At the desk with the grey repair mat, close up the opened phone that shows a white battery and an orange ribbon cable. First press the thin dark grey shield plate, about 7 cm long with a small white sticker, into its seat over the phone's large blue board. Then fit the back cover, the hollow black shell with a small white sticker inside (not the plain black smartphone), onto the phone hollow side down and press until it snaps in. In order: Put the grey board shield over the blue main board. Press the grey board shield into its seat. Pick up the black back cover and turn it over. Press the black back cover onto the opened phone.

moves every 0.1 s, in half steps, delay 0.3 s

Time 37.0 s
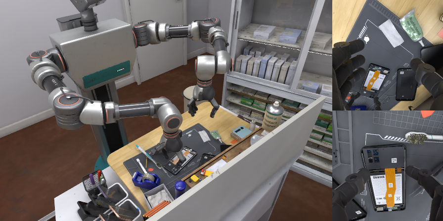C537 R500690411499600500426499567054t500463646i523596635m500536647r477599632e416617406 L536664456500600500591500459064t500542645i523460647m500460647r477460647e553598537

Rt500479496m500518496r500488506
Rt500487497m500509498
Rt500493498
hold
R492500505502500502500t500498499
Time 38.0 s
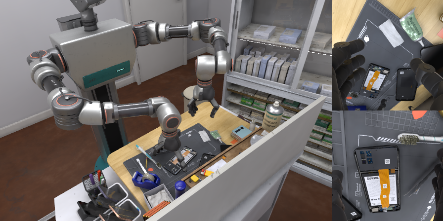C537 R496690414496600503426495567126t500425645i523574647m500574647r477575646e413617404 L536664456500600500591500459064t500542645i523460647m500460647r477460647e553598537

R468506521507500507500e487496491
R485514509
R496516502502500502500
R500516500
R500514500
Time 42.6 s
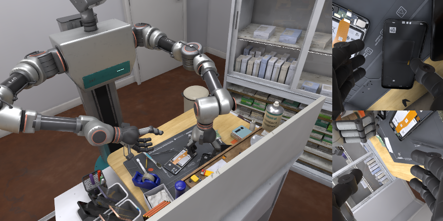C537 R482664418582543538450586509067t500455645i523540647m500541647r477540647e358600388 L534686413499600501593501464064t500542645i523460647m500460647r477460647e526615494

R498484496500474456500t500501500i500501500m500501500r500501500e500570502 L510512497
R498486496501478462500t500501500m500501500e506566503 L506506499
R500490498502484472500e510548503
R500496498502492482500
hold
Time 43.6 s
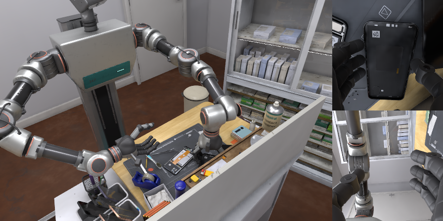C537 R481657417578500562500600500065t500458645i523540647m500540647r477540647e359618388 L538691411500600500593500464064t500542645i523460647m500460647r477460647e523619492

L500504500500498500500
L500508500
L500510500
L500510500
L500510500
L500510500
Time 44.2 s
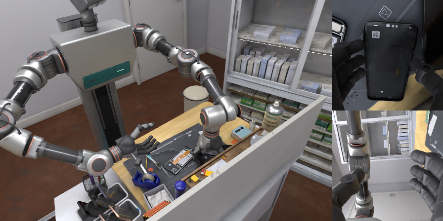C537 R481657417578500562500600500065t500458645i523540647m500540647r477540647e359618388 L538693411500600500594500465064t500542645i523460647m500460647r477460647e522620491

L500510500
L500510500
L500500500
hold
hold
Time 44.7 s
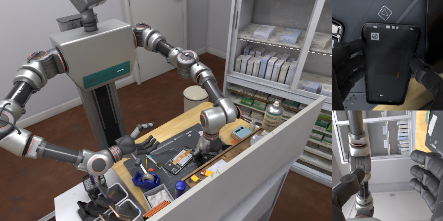C537 R481657417578500562500600500065t500458645i523540647m500540647r477540647e359618388 L538695411500600500594500465065t500542645i523460647m500460647r477460647e522621491

hold
hold
hold
Lt500496500i500504500m500504500r500504500
Lt500495500i500505500m500505500r500505500
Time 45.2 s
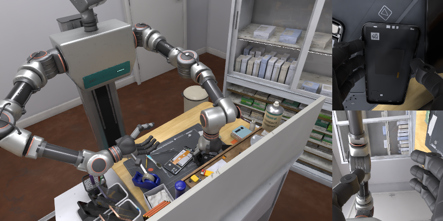C537 R481657417578500562500600500065t500458645i523540647m500540647r477540647e359618388 L538694411500600500594500465065t500542645i523460647m500460647r477460647e522621491

Lt500495500
Lt500495500i500505500m500505500r500505500
Lt500495500i500505500m500505500r500505500
Lt500495500i500505500m500505500
Li500502500m500502500r500502500
Lt500491498i500504499m500504499r500504499
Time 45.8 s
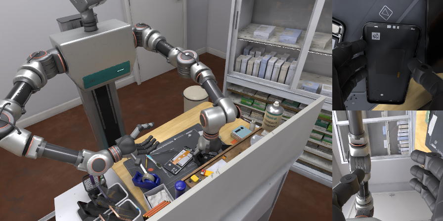C537 R481657417578500562500600500065t500458645i523540647m500540647r477540647e359618388 L538694411500600500594501465056t500538645i523464647m500464647r477464647e522621491

Lt500486497i500506499m500506499r500506499
hold
L502502500i500507499m500507499r500507499
L502498500
L498490502
L493478509
L484470519
L475462532498498502500
L467460539499496506500
L465462535498492518500
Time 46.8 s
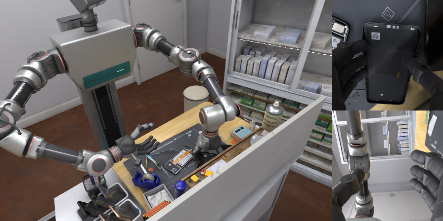C537 R481657417578500562500600500065t500458645i523540647m500540647r477540647e359618388 L536690413500600500594500465056t500538645i523464647m500464647r477464647e526617494

L464468529497486530500
L468470521495480539500
L471472515494478547500
L471474515492476551500
L469474515492476549500
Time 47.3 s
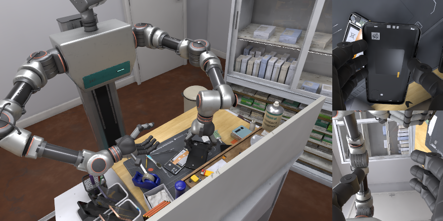C537 R481657417578500562500600500065t500458645i523540647m500540647r477540647e359618388 L527680422481598496595517474056t500538645i523464647m500464647r477464647e538615507

L469474515492476549500
L469474515490476549500
L469474515490476549500
L467474515492476549500
L467476515492478549500
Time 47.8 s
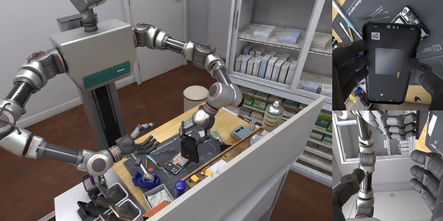C537 R481657417578500562499600500065t500458645i523540647m500540647r477540647e359618388 L518673425443580481582557492056t500538645i523464647m500464647r477464647e544625520

L467476515490478549500
L467478515490476549500
R502500502 L465478515492476549500
R505500506 L465476515492476549500
R511500509e504516502 L465476513492476549500
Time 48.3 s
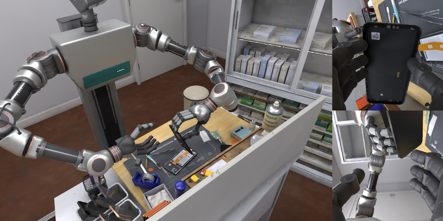C537 R481657417578500562499600500065t500458645i523540647m500540647r477540647e359618388 L508665429421546460550587502056t500538645i523464647m500464647r477464647e547640535

R519502514e508524503 L465478513490476547500
R526502520 L469482513492480543500
R528502522 L477488510495484531500
R526500520 L484492505496490520500
R517502515 L492496503
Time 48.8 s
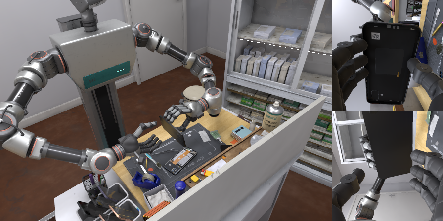C537 R485657420578500562499600500065t500458645i523540647m500540647r477540647e362622389 L499658432420509441509600502056t500538645i523464647m500464647r477464647e542656550

R511502509
hold
hold
hold
R502500502
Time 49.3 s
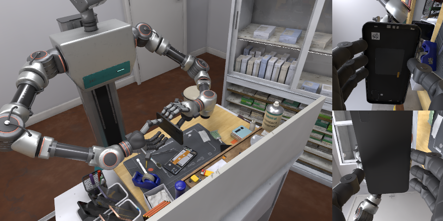C537 R489658423578500562499600500065t500458645i523540647m500540647r477540647e365624389 L497657433422500438500600500056t500538645i523464647m500464647r477464647e540660553

R504500504
R506500505
R506502505
R506502505
R508500505
R509500507
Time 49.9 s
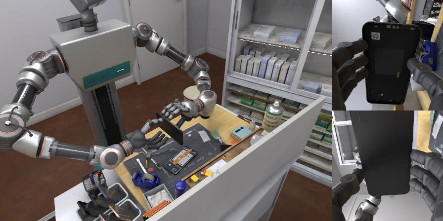C537 R490658424578500562500600500065t500458645i523540647m500540647r477540647e366625389 L497657433422500438500600500056t500538645i523464647m500464647r477464647e540660553

R507500507
R505500506
hold
R500500500 L500500500
hold
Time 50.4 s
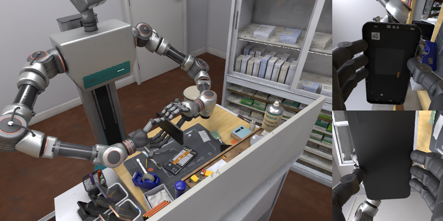C537 R492658426578500562500600501065t500458645i523540647m500540647r477540647e367625390 L498657433422500438500600500056t500538645i523464647m500464647r477464647e540660554

R500500500
Rt500501500
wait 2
Rt500505500i500495500m500495500r500495500
hold
Rt500505500i500495500m500495500r500495500
Rt500505500i500495500m500495500r500495500
Rt500505500i500500499
Rt500503500i500498500m500499500r500499500
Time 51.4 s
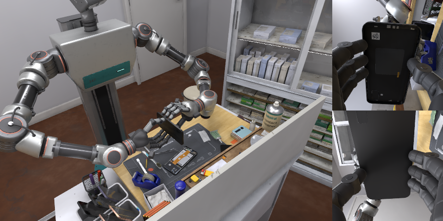C537 R492658425578500562500600500058t500461645i523536647m500536647r477536647e367625390 L498657434422500438500600500056t500538645i523464647m500464647r477464647e540660554

Rt500507499i500497499m500497499r500497499
Rt500510498i500495499m500495499r500495499
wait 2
Lt500488498i500506499m500506499r500506499
Lt500495500i500501500m500501500r500501500
Lt500504500i500494500m500494500r500494500
Lt500508500i500492500m500492500r500492500
Lt500510500i500492500m500491500r500491500
Lt500510500m500495500
Lt500508500i500498500r500498500
Lt500505500
R498500500 L504500504t500500499
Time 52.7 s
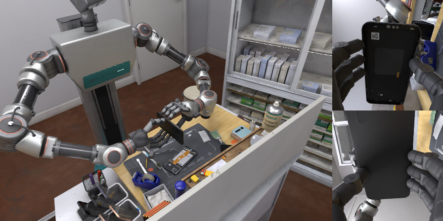C537 R492658426578500562499600500056t500462645i523536646m500536647r477536647e367625390 L498657434422500438500600500069t500543645i523457647m500457647r477457647e540660553

R496500496 L513500509t500498500
R494502495500502502500 L524500520500500498500
R495504492501506510500 L539500531500502496500
R499508494500512520500 L547500532501508488500t500499500
R508512499501520530500 L544500526500516478500
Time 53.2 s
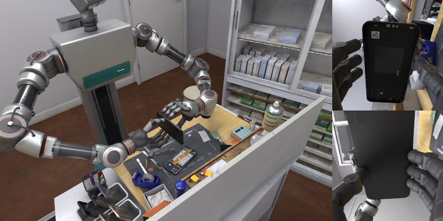C537 R491658425579500562499600500056t500462645i523536646m500536647r477536647e366625390 L500657435422500438500600500074t500547645i523456647m500456647r477456647e541659556

R516516499499526540500 L538502519499522468500
R518518498500528544500 L535502513501524460500
R518520500500528546500 L533500511502526456500
R520520502500530548500 L531500511502528456500
R520520502500530548500 L531502509500528456500
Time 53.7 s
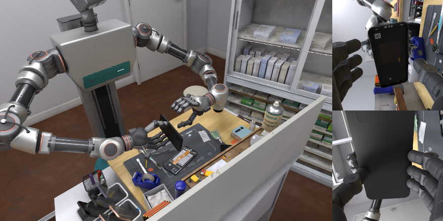C537 R493662424585522548474596503056t500462645i523536646m500536647r477536647e364620389 L511657442416516448520598498073t500546645i523456647m500456647r477456647e547649554

R520520502500530546500e550458502 L531502509500528456500
R522520500500530546500e565452504 L531500509500528456500
R522520500500530548500 L529500510502526456500
R524518500498530548500 L529500512502526456500
R522522502498530548500 L527502512500528456500
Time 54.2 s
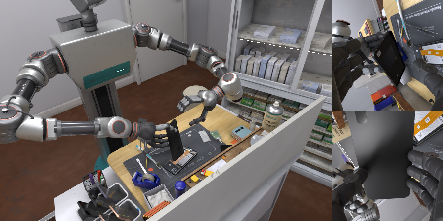C537 R499668424578557526438577517056t500462645i523536646m500536647r477536647e375610389 L519659445419551469556582488073t500546645i523456647m500456647r477456647e551634544

R524520500500530548500 L529500510500528456500
R524522498500530546500 L529502510502526456500
R524520500498530546500 L527502512500526456500
R526520500498530548500 L525502512500528458500
R526522500500530548500 L527502512500528458500
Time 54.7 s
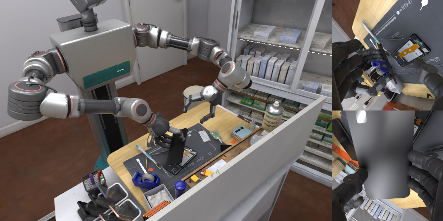C537 R504675423550586508419544538056t500462645i523536646m500536647r477536647e400593398 L528660449441580487579554471073t500546645i523456647m500456647r477456647e552621538

R526524500500528546500 L527504512500526456500
R522526500499524538500 L525504512500526456500
R516532503500518528500 L523502512500524458500
R510532501500512518500 L521502508501522466500
R504526500 L514502505502516476500
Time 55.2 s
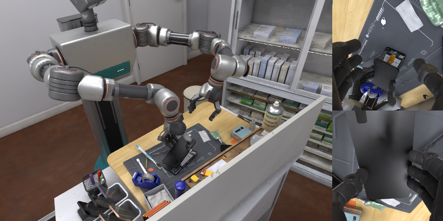C537 R510681423510599501421508560056t500462645i523536646m500536647r477536647e425595415 L536661452476597498584520449073t500546645i523456647m500456647r477456647e553611536

R500518498 L508502503501508486500
hold
L500498502500500498500
hold
L500500500
